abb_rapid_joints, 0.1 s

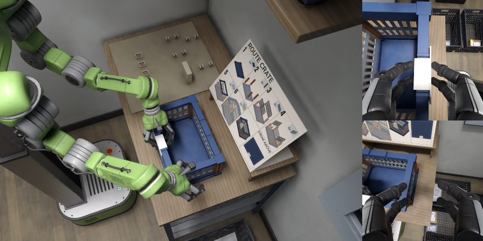R joints 47 -21 85 60 76 -131 92, 473 -453 253, 53 10 -84, 18 -98 0, 61, tips 18 -39 147, 18 38 146, -18 38 146, -18 -38 146. L joints -43 1 66 42 54 -109 82, 425 -238 153, 0 -44 -90, -100 0 0, 31, tips 18 23 146, 18 -24 146, -18 -24 146, -18 24 146. Torso joints 732. Base. Camera 351 -742 1268, 14 45 -88, 94 -33 -2
T_ROB_R: MoveAbsJ [47.2,-20.8,85.3,60.1,75.6,-130.7,91.9], vmax, fine, tool0;
T_ROB_R: g_MoveTo 60.8;
T_ROB_R: Set_thumb [18.1,-38.5,146.7];
T_ROB_R: Set_index [18.4,38.2,146.4];
T_ROB_R: Set_middle [-18.4,37.9,146.2];
T_ROB_R: Set_ring [-18.4,-38.3,146.2];
T_ROB_L: MoveAbsJ [-43.3,0.6,65.7,42.3,53.7,-109.3,81.8], vmax, fine, tool0;
T_ROB_L: g_MoveTo 31.3;
T_ROB_L: Set_thumb [18.3,23.4,146.1];
T_ROB_L: Set_index [18.4,-24.0,146.3];
T_ROB_L: Set_middle [-18.4,-23.7,146.3];
T_ROB_L: Set_ring [-18.4,23.7,146.0];
Set_torso [732.4];
Set_base [0.0,0.0,0.0];

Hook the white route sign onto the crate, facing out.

T_ROB_R: MoveAbsJ [47.2,-20.8,85.3,60.2,75.6,-130.8,92.0], vmax, fine, tool0;
T_ROB_R: g_MoveTo 60.6;
T_ROB_R: Set_thumb [18.1,-38.8,146.3];
T_ROB_R: Set_index [18.4,37.9,146.4];
T_ROB_R: Set_middle [-18.4,37.6,146.2];
T_ROB_R: Set_ring [-18.4,-38.8,146.3];
T_ROB_L: MoveAbsJ [-43.4,0.3,68.3,42.1,55.0,-111.9,83.7], vmax, fine, tool0;
T_ROB_L: g_MoveTo 34.7;
T_ROB_L: Set_thumb [18.3,25.4,146.1];
T_ROB_L: Set_index [18.4,-25.4,146.4];
T_ROB_L: Set_middle [-18.4,-25.2,146.3];
T_ROB_L: Set_ring [-18.4,25.3,146.0];
Set_base [0.0,-0.1,0.0];
